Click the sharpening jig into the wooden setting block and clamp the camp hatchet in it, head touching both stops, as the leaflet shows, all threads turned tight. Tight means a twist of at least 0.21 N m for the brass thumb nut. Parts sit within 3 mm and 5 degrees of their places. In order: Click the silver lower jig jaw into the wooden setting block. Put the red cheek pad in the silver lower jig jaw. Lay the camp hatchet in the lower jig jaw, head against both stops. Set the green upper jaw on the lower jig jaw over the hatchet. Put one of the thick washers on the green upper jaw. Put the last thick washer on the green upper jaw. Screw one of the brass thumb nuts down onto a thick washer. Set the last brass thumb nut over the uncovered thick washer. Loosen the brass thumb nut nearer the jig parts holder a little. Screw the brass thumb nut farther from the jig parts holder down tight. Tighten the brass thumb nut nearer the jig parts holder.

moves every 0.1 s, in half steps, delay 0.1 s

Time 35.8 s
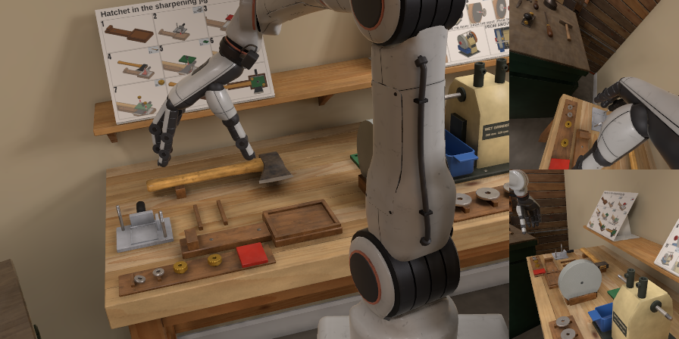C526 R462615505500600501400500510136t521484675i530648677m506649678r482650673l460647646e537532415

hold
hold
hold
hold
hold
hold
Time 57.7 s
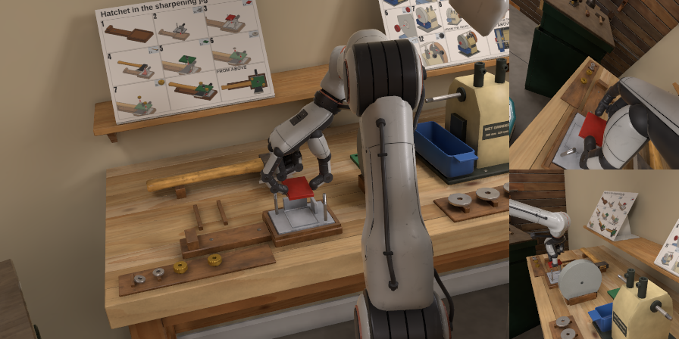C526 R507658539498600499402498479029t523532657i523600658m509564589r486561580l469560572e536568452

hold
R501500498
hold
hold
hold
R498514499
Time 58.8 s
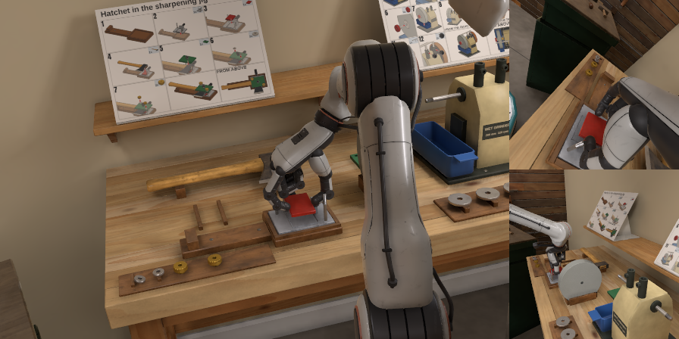C526 R507670540499600500402499479029t523532657i523600658m509564589r486561580l469560572e536571456

R501518498
R501514498
hold
hold
R501504498
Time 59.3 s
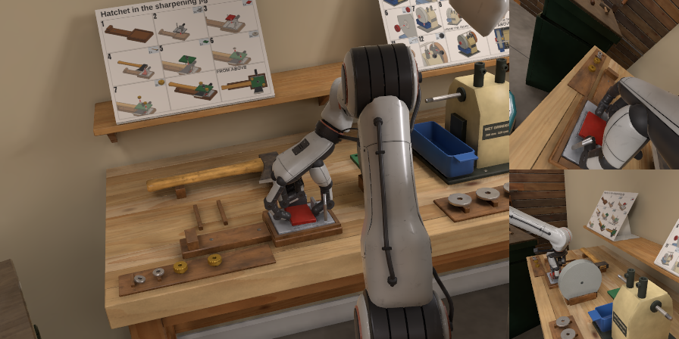C526 R507675540499600500402499479029t523532657i523600657m509564589r486561580l469560572e536571458

R500502500
hold
R500500500t501508498i501494499
Rt500503499i500498499
Rt500499501i500500501
Rt499499502i499501503
Rt498499503i499502504
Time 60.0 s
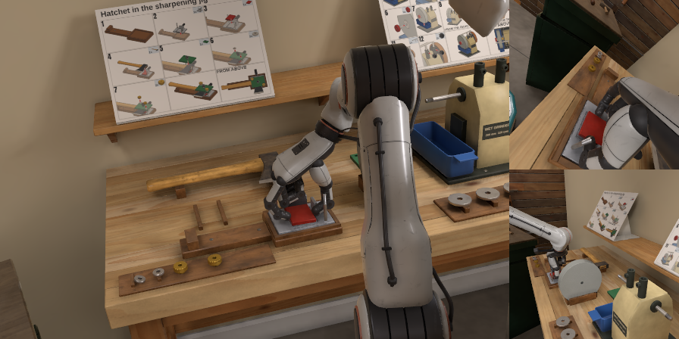C526 R507675540499600500402499479029t524532657i523601657m509564589r486561580l469560572e536571458

R501500498t497499502
R501498498
R501496498t497499501
R500492500t498499502
R498480499
R498462499t500499501
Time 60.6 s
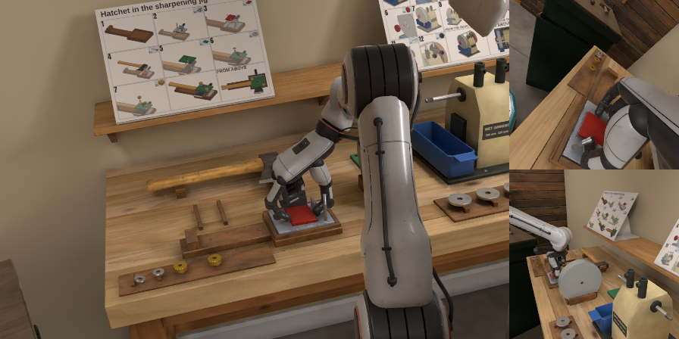C526 R507674540499600500402499479032t522530661i522603661m509564589r486561580l469560572e536571457

R500440500r501500500l499500500
R500426500
R499424498t501500499m500499505r501498503l500499502
R499428498i500501500m500499508r500495505l501497507
R498442499t500500499m500499508r499498509l501498505
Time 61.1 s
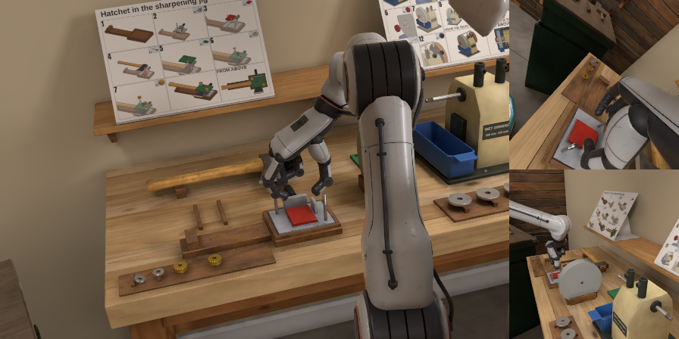C526 R507659540499600501402499479033t522529662i522603661m509564590r487560580l468559573e536569453

R500460500m500500509r499499506l502498507
R501480498m500499508r500499505l501501504
Rm500499506r500500503l501500502
Rr500500503l500500502
Rm500500501r500500503
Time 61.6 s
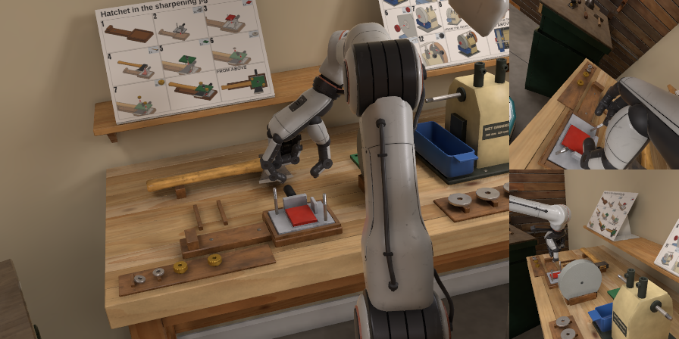C526 R507650540499600500402499479032t522529661i522604661m509562604r486556590l469557582e536568451

R498498499i500501501m500500501
Rt501496503i499506506r500500501l501499501
Rt503483512i498519514l501499501
Rt502470515i499533514r500501501l501499501
Rt500465510i501534507
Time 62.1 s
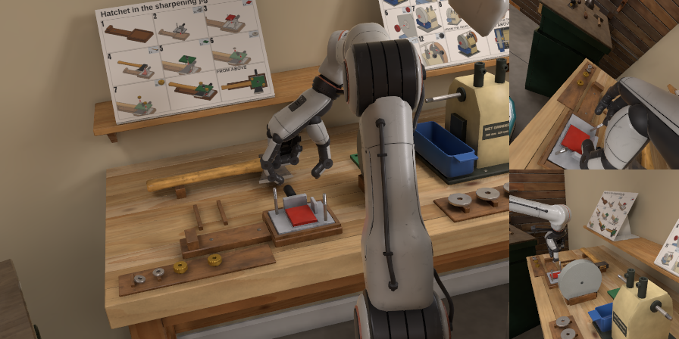C526 R507650541499600500402499479043t523523666i521613670m509562605r486556593l470556584e536568451

Rt498475502i501518501
Rt500486499i501509499
Rt498494499
hold
Ri500501500
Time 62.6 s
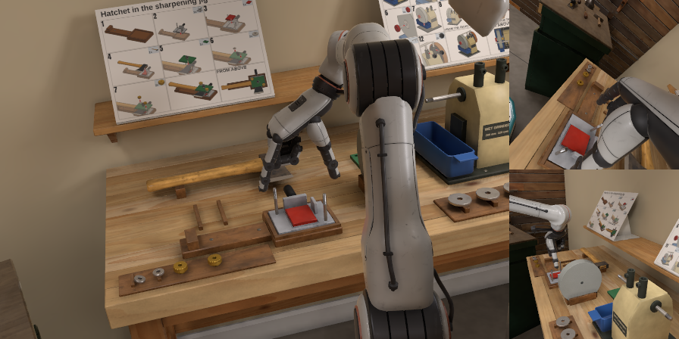C526 R507650541499600500402499479099t523485675i522648676m509562605r486557594l470555584e536568451

hold
hold
R499498504500510500500t500505501i500488502
R497498510500522500500t500510501
R496498513500530500500t500512501i500490501
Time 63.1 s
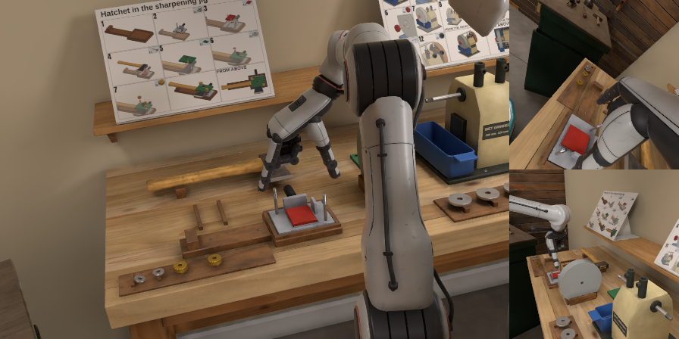C526 R507650541499600500402499481096t521486676i522645677m509562605r486557594l470555584e536568451

R495498517500536500500t500513500i500491500
R494498519502538499500t500512500i500488500
R495498517502538499500t500512500i500489500
R495498517502536501500t500513500i500489500
R494498519502536501500t500512500i500488500
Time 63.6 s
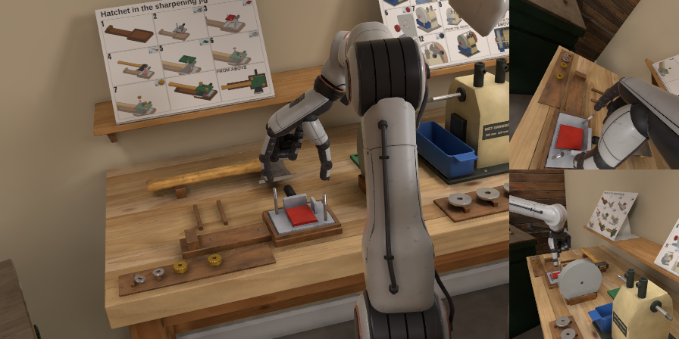C526 R506650546500600499401500514066t522506677i522625678m509562605r486557594l470555584e536566446

R494496519504538499500t500499500i499500500
R495496517504538499500t500504500i500496500m500500499r500500499l500500499
R495498517502538499500t500501500m500501500r499500500l500500501
R494498519502538499500t500504500i500496500
R494498519502538499500t499500500m500500501l500500501
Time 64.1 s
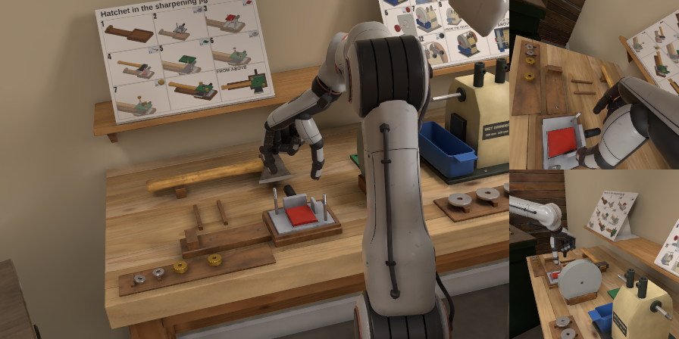C526 R505650552500600499412500547052t522516677i522615678m509562605r486557593l470555584e536564441

R495496517502536499500t500507500i500494500m500500499r500500499l500500499
R495498517502536499500t500502500i500498500m500499500r501500500l501500500
R494498519504536499500t500504500i500496500l501500500
R492498519504538499500t500499500i500502500m500500501
R494496519502538499500t499500500
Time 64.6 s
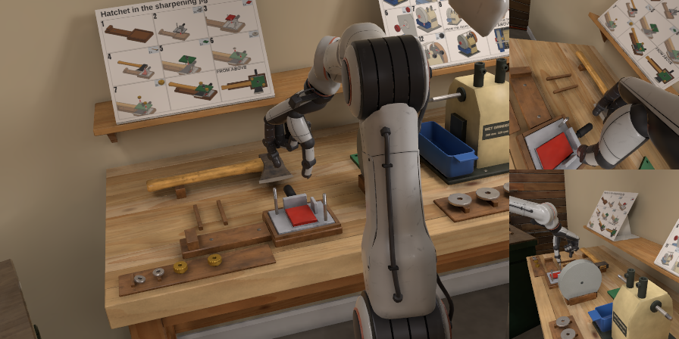C526 R503650558500600499433501574045t521520677i521611678m509561605r486557594l470555585e534563437

R492496519502538499500t500499500
R494498519502536499500
R494498519502536499500
R496498520504536501500
R494498519505536504500t500501500
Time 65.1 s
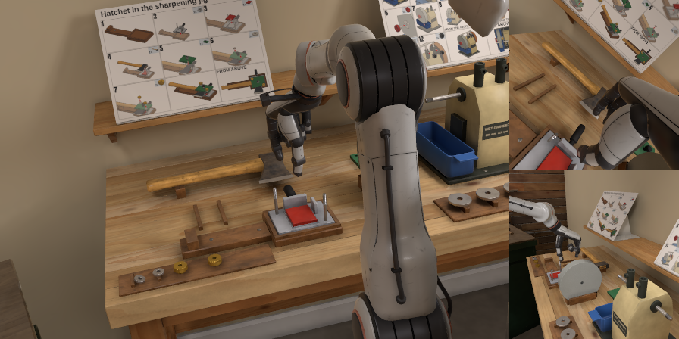C526 R502649563499600499464501593047t521519677i521613678m509562606r486557594l470555585e533563435

R495500517505536504500
R494500519505536504500
R494500519505538504500
R494498519506538502500
R494500519504536501500
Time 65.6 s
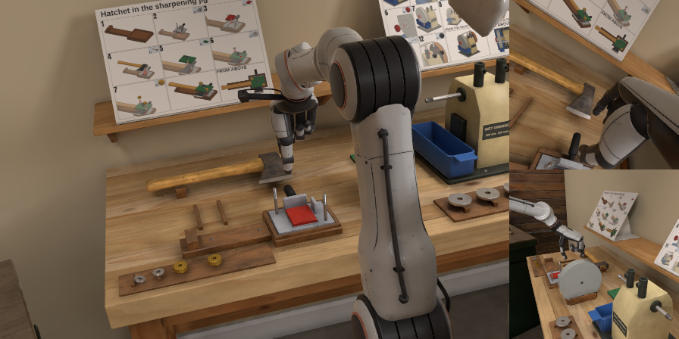C526 R501649569495600503498497600046t521520677i521613678m509562606r486557594l470555585e531563436

R494500519503536503500
R496500520505536504500
R496500520505536504500
R494500519503536503500
R494500519503538503500
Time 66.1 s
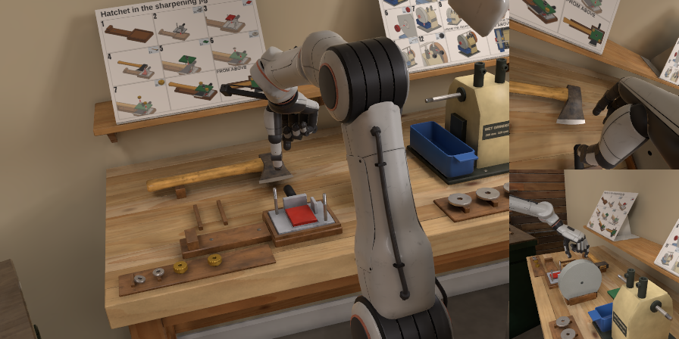C526 R499650575492599509532494595046t521520677i521613678m509562606r486557594l470555585e527564440

R495502517503538503500
R495502517503536503500
R494502519503536503500
R494504519503536503500
R494504519503536503500
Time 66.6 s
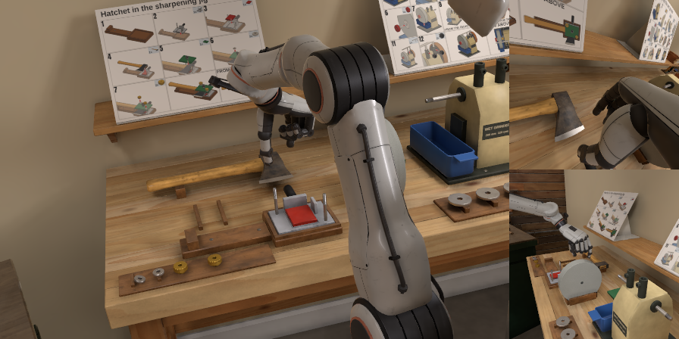C526 R498650581491599514563494578046t521520677i521613678m509562606r486557594l470555585e522568448

R492508527503534503500
R490514539502534501500
R487526557500530500500
R483536570500526500500
R485538564500522500500
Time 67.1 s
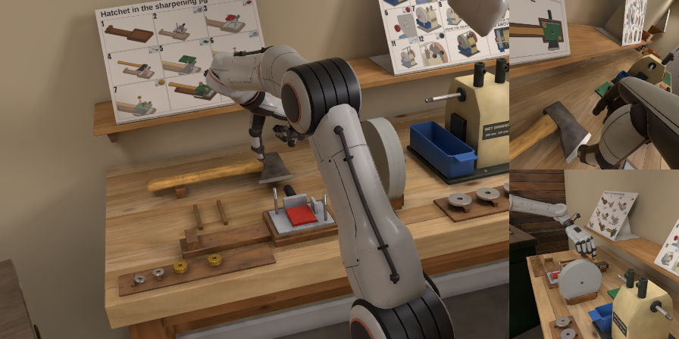C526 R496653591494598519584495553046t521520677i521613678m509562606r486557594l470555585e514578463

R489528545501514498500
R493512523502506499500
hold
R501498498502500501500
hold
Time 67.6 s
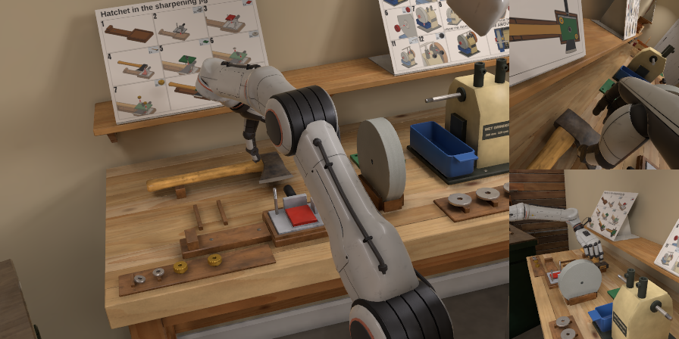C526 R493660602497598519590495543046t521520677i521613678m509562606r486557594l470555585e508591477

R502500499
R501516502499500502500
R500534506
R499540510499500502500
R499534510501500502500t500503500i500498500
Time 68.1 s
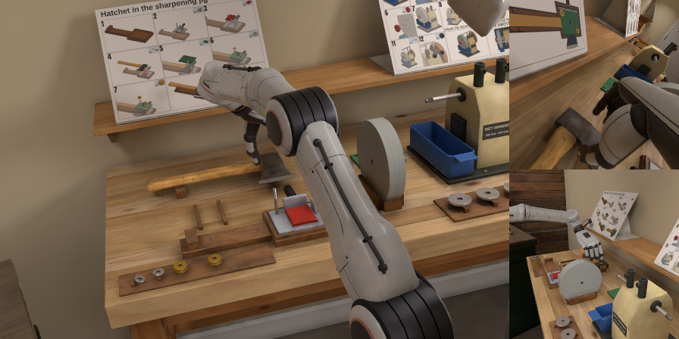C526 R493664603496598519590496543046t521520677i521613678m509562606r486557594l470555585e508593478

R500524508501500502500t500505500i500495500
R500520506t500505500i500495500
Rt500505500i500494500
R500502500t501504500i500494500
Rt502505500i500494500
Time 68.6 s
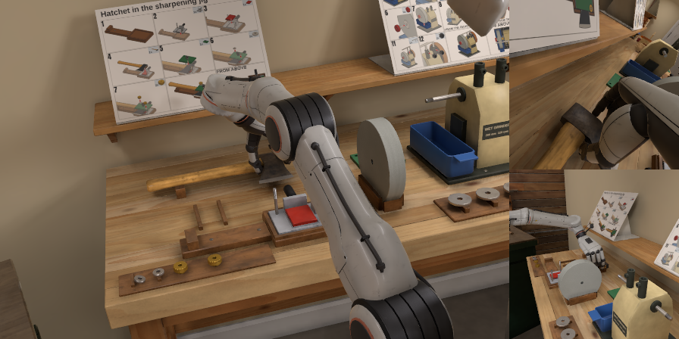C526 R493671605495598519590497543039t520525677i521607678m509562606r486557594l470555585e508596480

Rt502505500i500499500
Rt502506500
Rt502506500
Rt502506500
Rt502506500
Rt503514497i501485497m500500498r499500498l500500499
Rt504529493i503470493m500499495r499500496l500500496
Rt506543486i506457486r500500496l501500496
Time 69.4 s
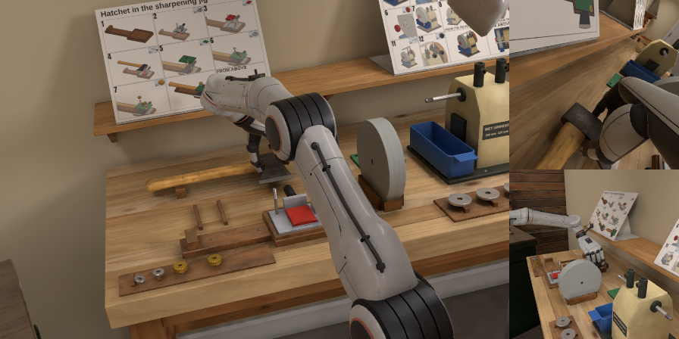C526 R493671605495598519590497543031t519531677i521604678m509562605r486557594l470555584e508596480

Rm500500495r500500496l501501496
Rt506543486i506458486m500500495r500500496l501501496
Rr500500496
Rm500500496r500501496l500501497
R501490498m500500496r500501496l500501497
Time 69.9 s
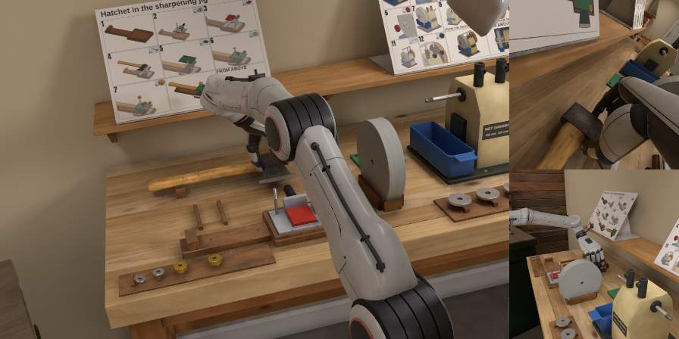C526 R493671605495598519591497542028t520533676i523603678m509561597r486557587l470556578e508596480

R501482498
R500476500m500500496r500501497l500501497
R501472498
R501472496m500501497r499502498l500501498
R501464496
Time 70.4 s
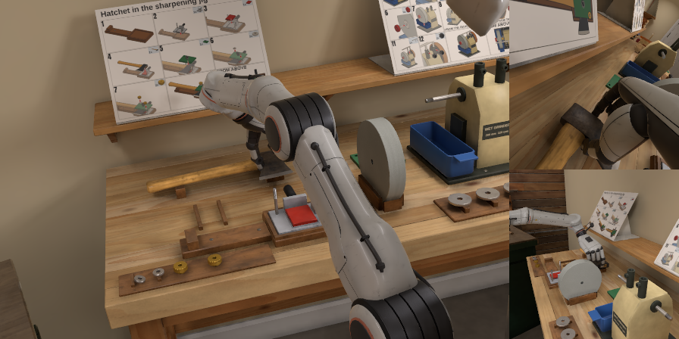C526 R493669605495598519591496542028t519533677i523602678m509561591r486558582l469558574e508596480

R502454492m500502499r499502498l500501499
R503448489499500502500
R505448476
R506448464499502502500
R511446449
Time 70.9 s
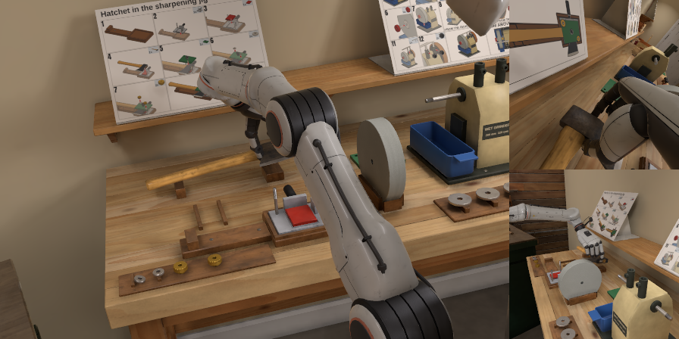C526 R493659603495598519590496543029t518533676i523602678m509564589r485560580l469559572e509592477

R514446438498502501500
R517450428
R519458424498502501500t509542486m500500499r500501499
R519470422
R520480420496502501500
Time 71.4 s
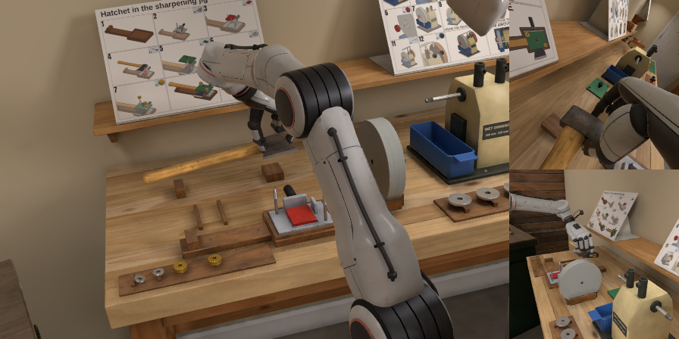C526 R497648586495598519591497541029t518533676i523602678m509564589r486560579l469559572e514577462

R520490418
R520492418
R519494416498502501500
R519494416496504501500
R520494418
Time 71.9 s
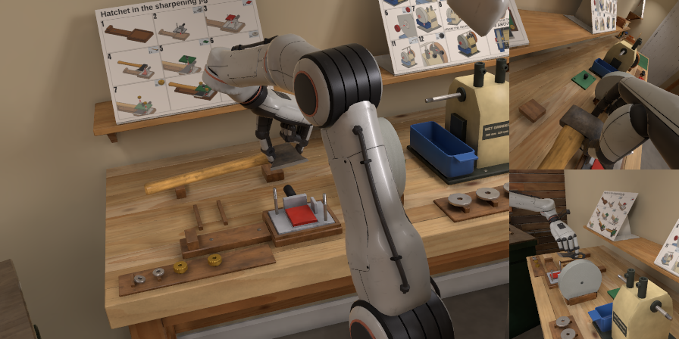C526 R502646565495598518591497540029t519532677i523602678m509564589r486561579l469559572e521566444

R520494418
R520494418497502503500
R520494420
R516494432496502501500
R512494445
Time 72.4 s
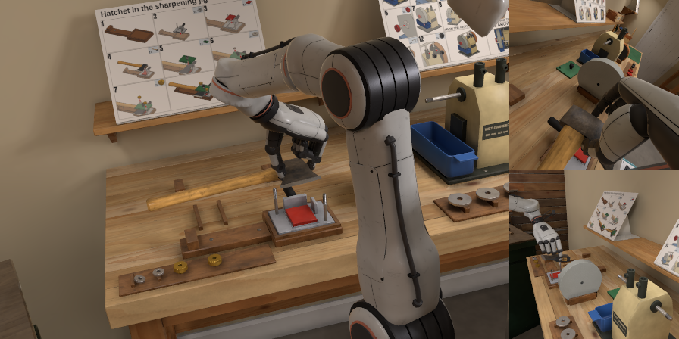C526 R507646543495598517592498539029t519533677i523602678m509564589r486561579l469559572e529561426

R507494469t509542486i504459486
hold
R501494498498502501500
hold
hold
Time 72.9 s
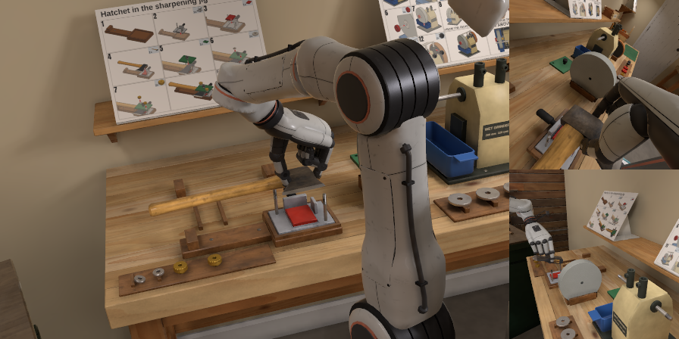C526 R509646536496599516592498538029t522532677i520602678m509564589r486561579l469559572e532560421

R500502500499498504500
R499514502499496504500
R499522502497496503500t504543486
R498524499
R501526498
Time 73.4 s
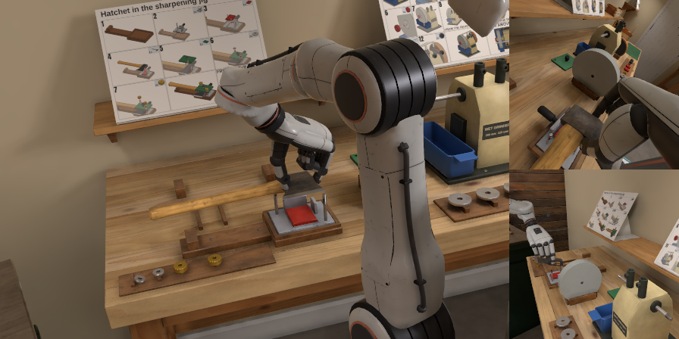C526 R508650536494599514592500540029t522532677i520602678m509564589r486561579l469559572e531561422

R501528498
R501526498501498502500
R501524498
R501520498499500502500
R500516500496500501500
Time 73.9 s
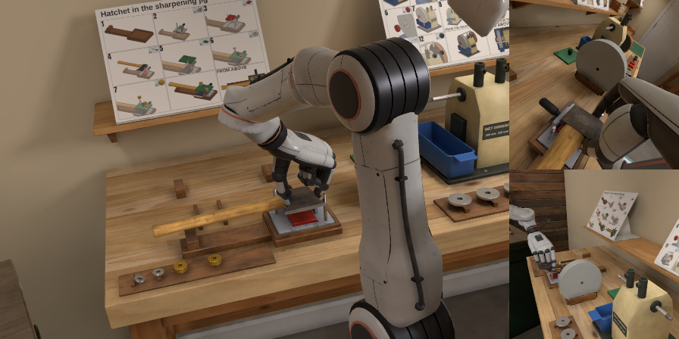C526 R508660537494599514591500541029t521532677i520602678m509564589r486561579l469559572e530561425

R501512498494500498500
R499506498492500498500t504542486
R498504499490500497500
R499504502489500497500
R500504500487500494500
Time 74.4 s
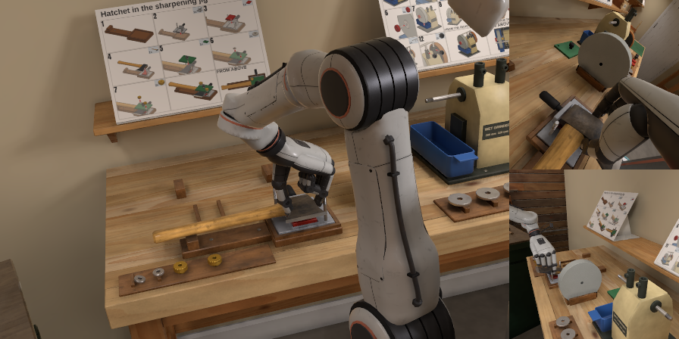C526 R508664537496600507591501541029t521533677i520602678m509564589r486561579l469559572e527562429

R498502499487500494500
R498504499485500494500
R498504499485500494500
R499504502485500494500
R499504502485500494500
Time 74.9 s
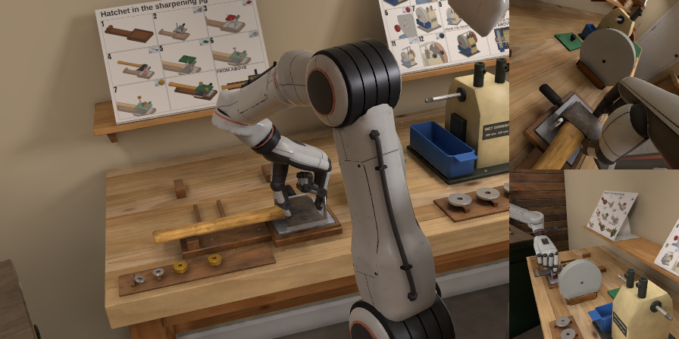C526 R508666536501600495592501540029t521533677i520602678m509564589r486561579l469559572e524564437

R499504502485500494500t502542486i507459486
R499502502487500494500
R499500502491500495500
R501498498495498496500
R501498498496498499500
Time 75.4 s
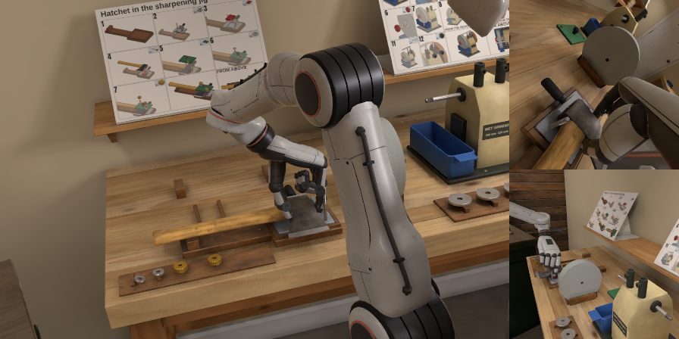C526 R508668536506598483592501540029t521533677i520602678m509564589r486561579l469559572e520567444

hold
hold
R498496499501500496500t500534490i506466490
R497500503500500492500t500513498i502487498
R494498505502500488500t500499500i499500500
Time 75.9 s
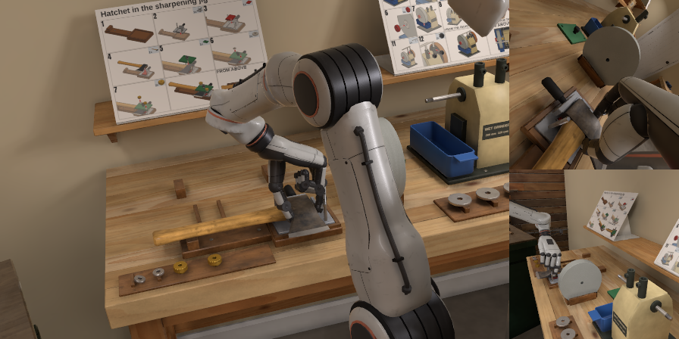C526 R508668537507598483592500540029t521533677i520602678m509564589r486561579l469559572e520567444

R494494507502500486500i499501500
R494492507502500486500t502498500i500501500
R496492505504500487500t502499500i500501500
R500494506503500490500t503496500i500504500m500500502r500499501l500499501
R505498506502500494500t504494500i501506500m500499508r500498506l501498505
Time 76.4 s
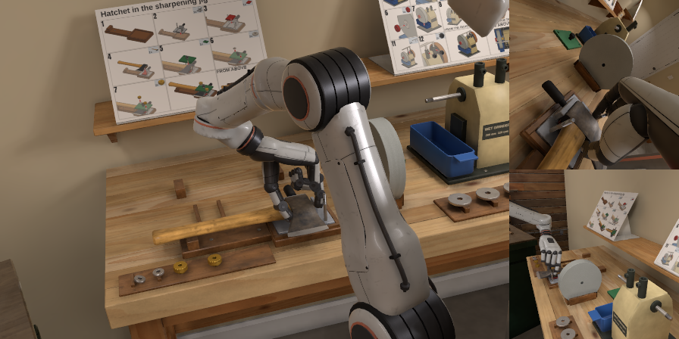C526 R508667538518597485591489540035t518528677i520604678m509564589r486561579l469559572e516569447

R507498504t505495500i501503500m500499508r500498505l501498504
R508498502t507497500m500500509r500498509l501498507
R506498502t508499500m500500508
Rt508502500m500499507r500499506l500500504
R501500502l501500502
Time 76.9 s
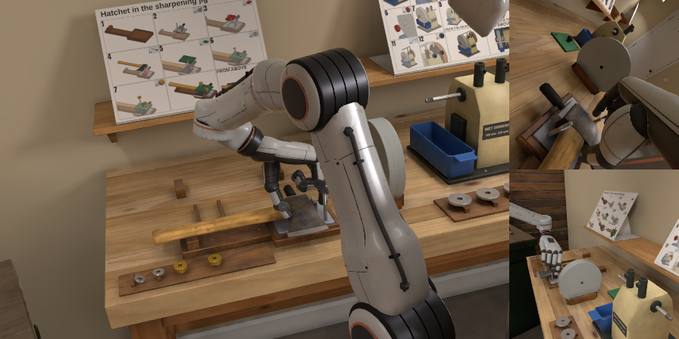C526 R509666539520597485591487540044t518520676i521609678m509563601r486557589l469556580e516569448

Rt508504500m500500502r500500503l501500502
Rt508505500l501500502
Rt509506500r500500502l500500502
Rt509505500i500501500l500499502
R496498501t510506500
R492498500
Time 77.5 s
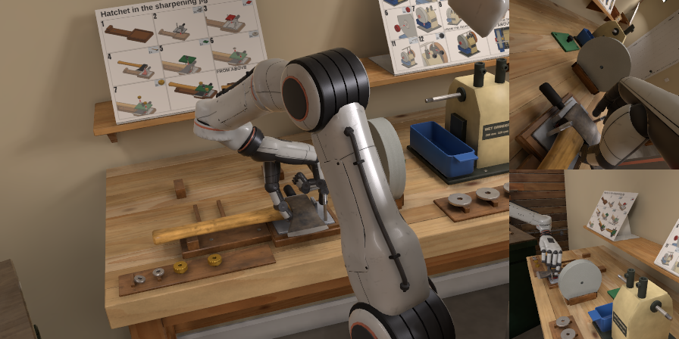C526 R509666539520597485591487540044t519521676i521609678m509562605r486557594l469556584e516569448

R490498497t510506500
R493492496
R494476498
R498460501t508501500
R499446502
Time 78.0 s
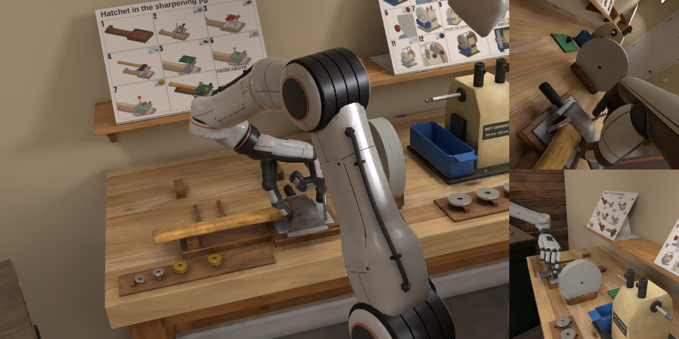C526 R508663538521597485591487540038t527526676i521609678m509562605r486557594l469555585e516569447

R502438499501500504500t498498500
R503442497504494516500t493497500
R506452495506488523500t493497500
R506464495504488520500
R503472497504492516500t498499500
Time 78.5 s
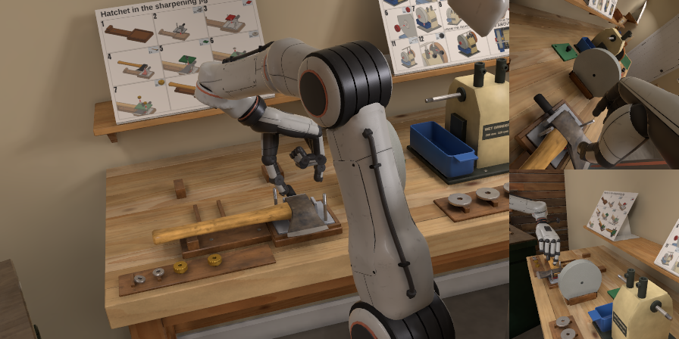C526 R508649538510599489589496545041t523524676i521609678m509562605r486557594l469555585e522565439

R501486498503496509500
hold
hold
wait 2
R502500499
hold
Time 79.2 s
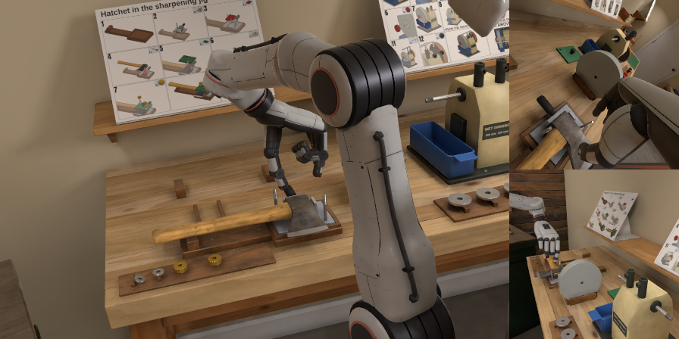C526 R508647538505599491588500547041t521523676i521609678m509562605r486557594l469555585e525563434

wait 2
Rt500499500i501502500m499500501
Rt500491502i503512502m499501517
Rt500477502i506523502m498513545
Rt500472500i510532499m499553565
Rt500472497i508521498m501582551
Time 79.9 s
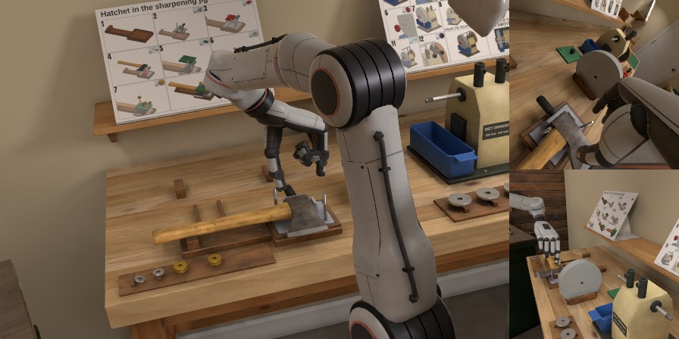C526 R508647538505599491588500547059t521513678i524623680m508563627r486557594l469555585e525563434

Ri506514497m502559525
Rt500491498m502533502
Rm501513499
hold
R503498511500498500500t500505501i500492501m500492500
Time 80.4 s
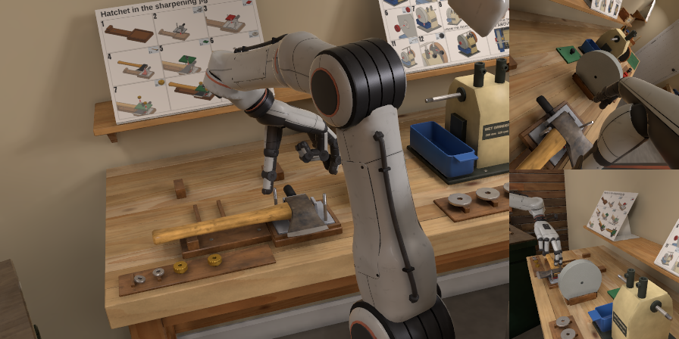C526 R508647538505599491588500547136t521484675i533648677m509645678r486557594l469555585e525563434

R507498533500496500500t500511501i500486501m500488500
R511496560501492502500t500513501i500487500m500488500
R513494581503486503500t500513500i501489500m500490500
R516494593503484503500t500512500i501489500m500488500
R518494599505484504500t500513500i500488500m500488500
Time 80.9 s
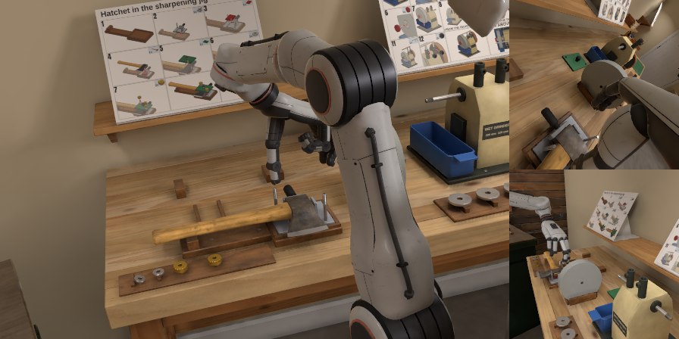C526 R510646550504600491585501553112t522499677i533632678m509633678r486557594l469555585e523565441

R518494599507484504500t500513500i500489500m500488500
R518492601507484504500t500512500i500488500m500488500
R518492601507484504500t500511500i500488500m500488500
R520492602507484504500t500510500i500488500m500488500
R524494601510484503500t500510500i500488500m500488500
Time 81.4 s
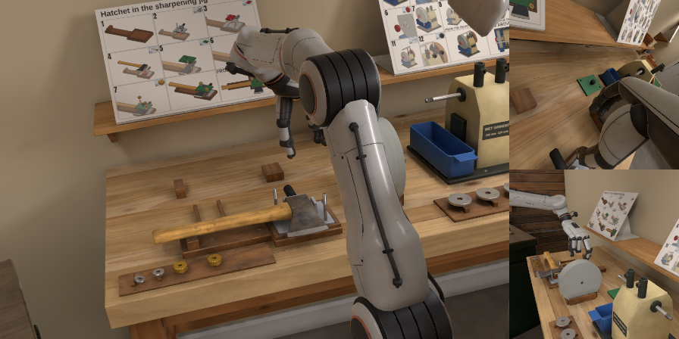C526 R515645577503600494576502565073t521518677i534612678m509613678r486557594l469555585e522572458

R532494597510482503500t500509500i500488500m500488500
R544494590507484504500t500509500i500495500m500495500
R560496585507488504500t500510500i500495500m500495500
R574500572508492502500t500502499i500497499m500497499r500500499
R585500557506496502500t501514497i499489498m499489497r500501497l501501497
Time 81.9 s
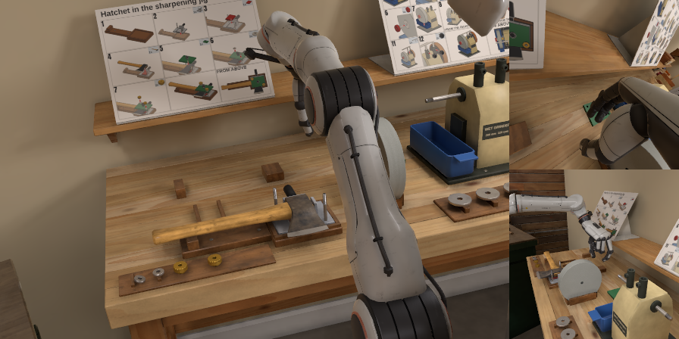C526 R525644603501600497566502575044t521533677i534598678m509599678r486557594l469555585e525585475

R594502543t500502500i500499500m500498500r500501500l501500500
R600504534t500509499i499497500m500497500r500500499l501500500
R599510525t501520495i499492498m500492497r500500497l500500498
R598520521t499497501i500503501m500503501r500500501l500500501
R581540514i501506501r500500502
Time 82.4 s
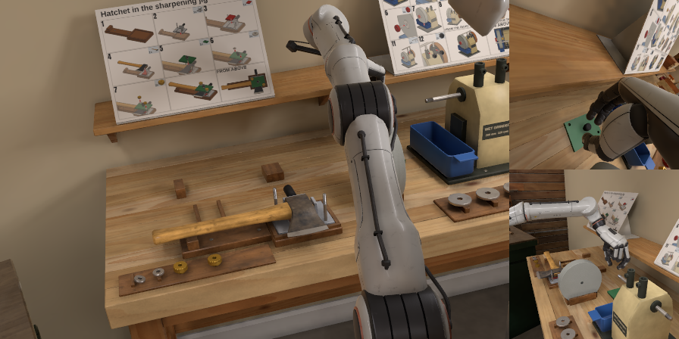C526 R551646615500600498564501577021t522547674i533589677m509590676r486557592l470556583e534595485

R557564505
R533572495t500495501
R513560491
R502536492
R497514495
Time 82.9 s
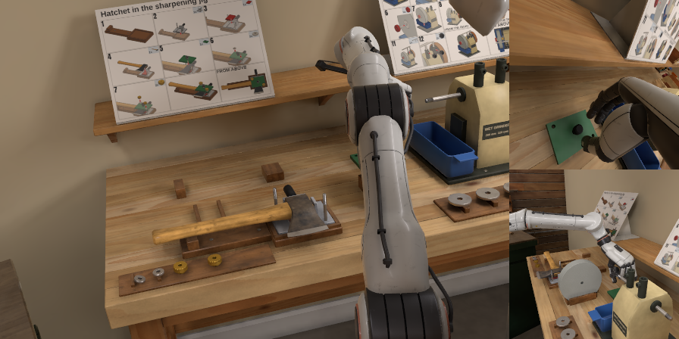C526 R565662617500600499564501577037t521538677i534595678m509596678r486557594l470556585e540596485

hold
hold
R499500498
hold
hold
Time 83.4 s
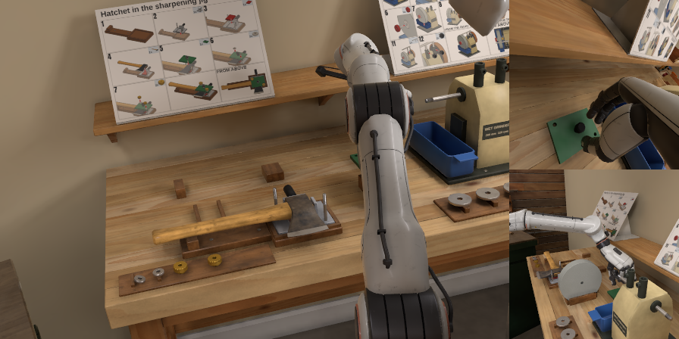C526 R565664616500600500564500576037t521537677i534595678m509596678r486557594l470556585e540595485

R497498497
hold
hold
hold
R497514510
